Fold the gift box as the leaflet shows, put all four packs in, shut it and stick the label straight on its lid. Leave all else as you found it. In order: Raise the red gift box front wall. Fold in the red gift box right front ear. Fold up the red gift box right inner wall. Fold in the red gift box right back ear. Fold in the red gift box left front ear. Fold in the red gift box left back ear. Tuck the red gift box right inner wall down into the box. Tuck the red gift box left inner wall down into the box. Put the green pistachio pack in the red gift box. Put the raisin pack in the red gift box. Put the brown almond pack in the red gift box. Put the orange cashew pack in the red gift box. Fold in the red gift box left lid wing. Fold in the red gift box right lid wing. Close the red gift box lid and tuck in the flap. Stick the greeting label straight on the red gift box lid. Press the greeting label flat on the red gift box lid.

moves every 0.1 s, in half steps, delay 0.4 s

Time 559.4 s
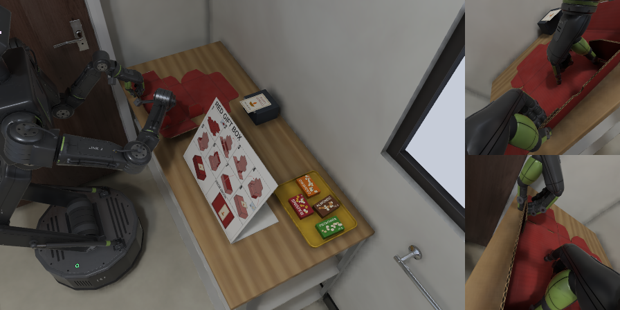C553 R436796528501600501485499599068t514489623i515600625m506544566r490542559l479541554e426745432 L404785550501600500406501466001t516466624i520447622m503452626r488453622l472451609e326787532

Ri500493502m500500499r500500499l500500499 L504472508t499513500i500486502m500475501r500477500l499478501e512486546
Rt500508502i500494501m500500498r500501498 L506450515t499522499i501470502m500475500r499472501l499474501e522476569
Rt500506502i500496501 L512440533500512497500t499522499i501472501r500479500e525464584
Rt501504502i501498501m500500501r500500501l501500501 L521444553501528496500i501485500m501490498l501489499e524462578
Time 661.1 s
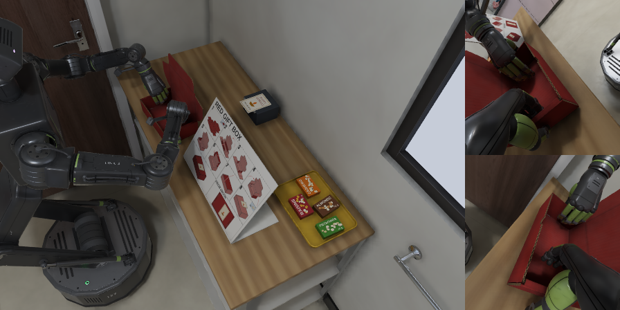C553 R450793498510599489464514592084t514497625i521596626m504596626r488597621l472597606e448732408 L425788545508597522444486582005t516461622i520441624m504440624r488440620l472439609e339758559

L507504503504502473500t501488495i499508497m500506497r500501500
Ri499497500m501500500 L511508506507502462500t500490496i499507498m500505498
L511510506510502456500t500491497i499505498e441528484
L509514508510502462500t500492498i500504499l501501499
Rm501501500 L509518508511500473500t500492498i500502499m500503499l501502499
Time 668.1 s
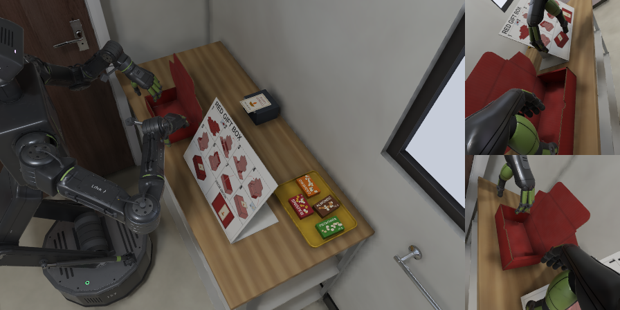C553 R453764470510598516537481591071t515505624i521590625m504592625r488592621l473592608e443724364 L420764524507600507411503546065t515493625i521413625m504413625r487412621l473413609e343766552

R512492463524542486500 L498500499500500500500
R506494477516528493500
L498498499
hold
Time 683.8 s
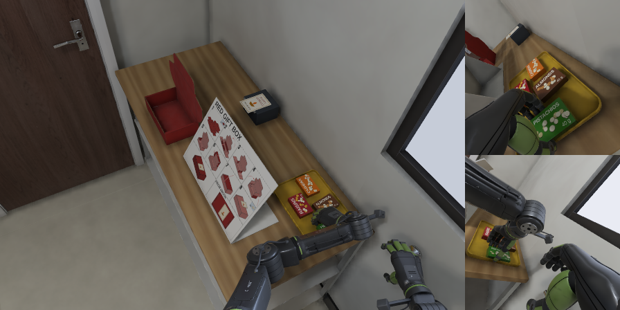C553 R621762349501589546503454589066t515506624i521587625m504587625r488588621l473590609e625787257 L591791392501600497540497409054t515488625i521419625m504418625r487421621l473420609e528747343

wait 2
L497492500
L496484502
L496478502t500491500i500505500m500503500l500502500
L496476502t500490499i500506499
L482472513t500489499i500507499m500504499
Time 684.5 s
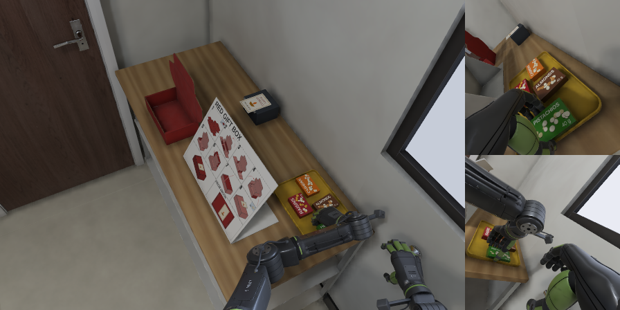C553 R621762349501589546503454589066t515506624i521587625m504587625r488588621l473590609e625787257 L591791392501600497540497409052t515487624i521420626m504420625r487422621l473422609e528747343

L463470530t500488499i500508499m500505499r501502500
L446478544m500504499
L436490557
L433496561
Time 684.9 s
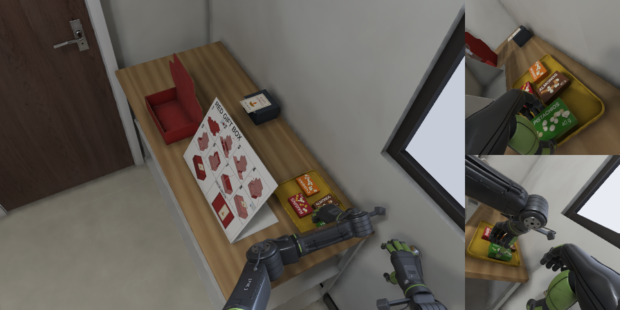C553 R621762349501589546503454589066t515506624i521587625m504587625r488588621l473590609e625787257 L589786394501600498541497409051t515486624i521420625m504421625r487422621l473424609e527745344

L432498558e456486516
L444500547
L457506534
L478510518
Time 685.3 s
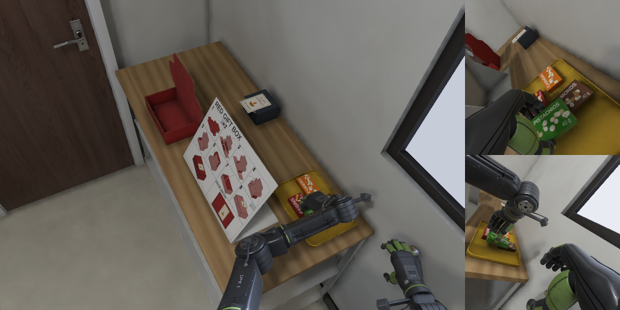C553 R621762349501589546503454589066t515506624i521587625m504587625r488588621l473590609e625787257 L577783406501600497541497409050t515486625i521420625m504421625r488422621l473424609e518744348

L493512505
hold
L500500497
hold
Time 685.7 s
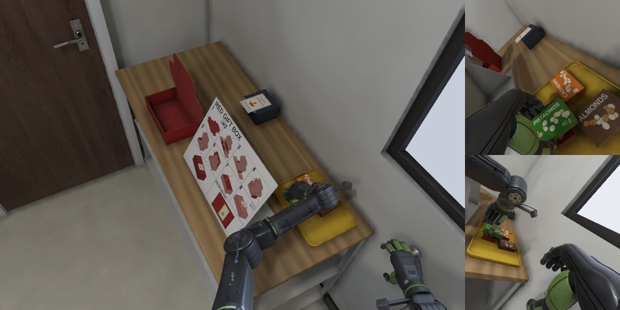C553 R620762349501589546503454589066t515506624i521587625m504587625r488588621l473590609e625787257 L567785414501600497540497409050t515486625i521420625m504421625r488422621l473424609e512742350

hold
Lt500493500i500504500m500502500r500501500
Lt500499500i500501500m500501500r500501500
Lt500502500i500498500m500498500r500498500l500498500
Lt500504500i500496500m500496500r500496500l500495500
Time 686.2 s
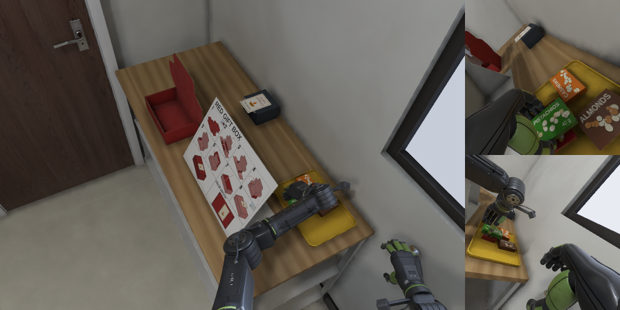C553 R621762349501589546503454589066t515506624i521587625m504587625r488588621l473590609e625787257 L567786415501600497541497409053t515488625i521420625m504421625r488422622l473424609e513743349

Lt500509500i500491500m500490500r500488500l500489500
Lt500520499i500480500m500480500r500484500l500482497
Lt500519499i500484500m500480500r500480500l500482495
hold
Li500496499r500492500
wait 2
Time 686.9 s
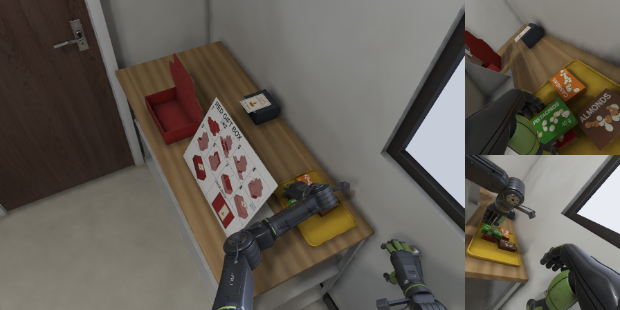C553 R621762349501589546503454589066t515506624i521587625m504587625r488588621l473590609e625787257 L568786415501600497541497409090t515506624i521401626m504402626r488405622l473405607e513743349

hold
L501498498
L506498502500498500500
L510498503503498500500
L510498503503498500500
L509498502502496501500
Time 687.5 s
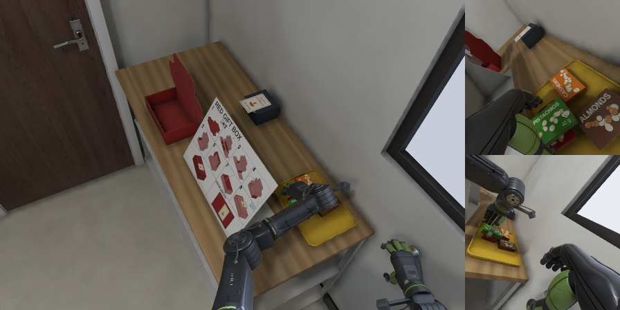C553 R621762349501589546503454589066t515506624i521587625m504587625r488588621l473590609e625787257 L568786415501600497541497409096t515510624i521397625m504397625r488396622l473400604e513743349

L512496502502496501500
L512498502503498503500
L510498503503498503500
L509498502503498500500
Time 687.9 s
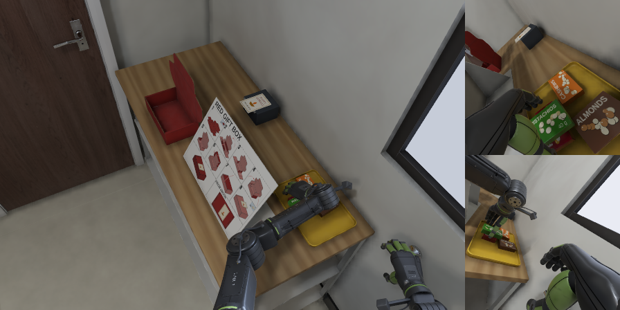C553 R621762349501589546503454589066t515506624i521587625m504587625r488588621l473590609e625787257 L570786415501600498542498409096t515510624i521397625m504397625r488396622l473400604e516742349

L503500500501498498500
L498506499
L498514499
L498518499
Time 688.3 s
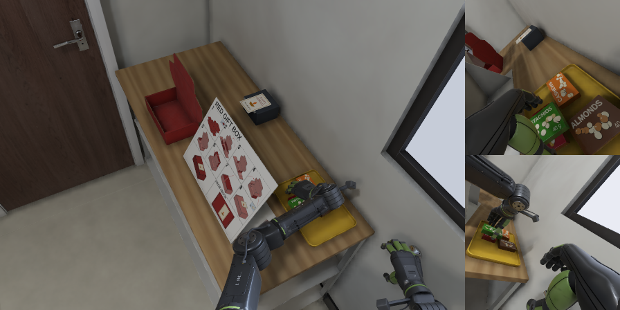C553 R621762349501589546503454589066t515506624i521587625m504587625r488588621l473590609e625787257 L572786416500600500544500410096t515510624i521397625m504397625r488396622l473400604e520741349

L500520497
L500514497
L498506499
hold
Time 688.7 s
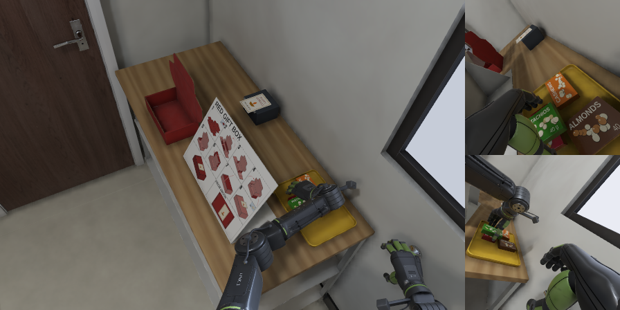C553 R621762349501589546503454589066t515506624i521587625m504587625r488588621l473590609e625787257 L573789417501600500545500410096t515510624i521397625m504397625r488396622l473400604e521742348

hold
hold
hold
L497496497
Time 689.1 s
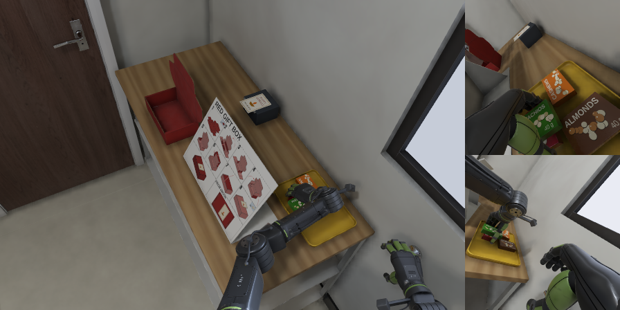C553 R621762349501589546503454589066t515506624i521587625m504587625r488588621l473590609e625787257 L573792417500600500544500410096t515510624i521397625m504397625r488396622l473400604e521743348

hold
hold
L498496499
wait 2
L498498499t500487501i500512501m500510500r500510500l499508504
Lt500486501i500513501m500512500r500511500
Li500508500m500511500r500511500l500505502
Lt500499501i500498500m500497500r500499500l500499500
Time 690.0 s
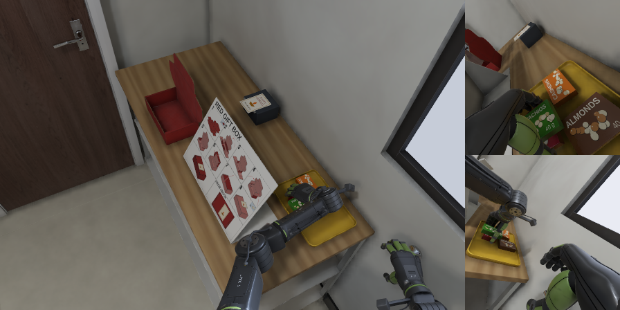C553 R621762349501589546503454589066t515506624i521587625m504587625r488588621l473590609e625787257 L572791417500600500545500410096t515510624i521397625m504397625r488396622l473400604e521743348

Lt500493502i500499501m500496500r500499500
Lt500489502i500502501m500498500
Lm500501500
Li500505501m500502500r500502500
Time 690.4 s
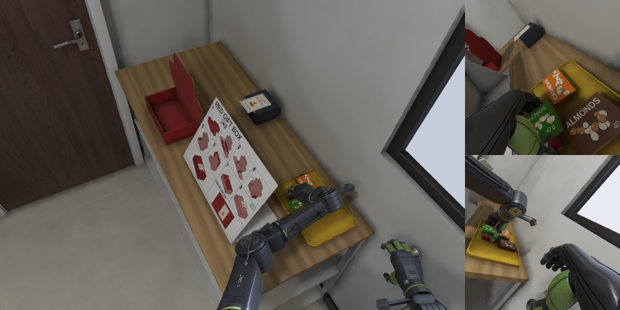C553 R621762349501589546503454589066t515506624i521587625m504587625r488588621l473590609e625787257 L572791417500600500545500410082t516503624i521406626m504405625r488406622l472407608e521743348

Li500506501l500501500
hold
Lr500503500
L500494497
L500488497
L500482497
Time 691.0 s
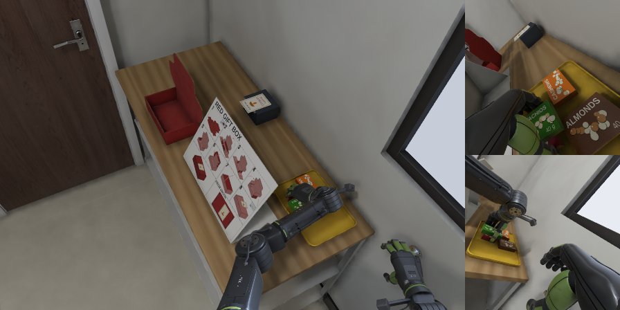C553 R621762349501589546503454589066t515506624i521587625m504587625r488588621l473590609e625787257 L572791417501600500545500410081t516500626i521404626m504403625r488404622l472406607e521743348

L500480497
L500472490
L504460480
L506452467500504500500
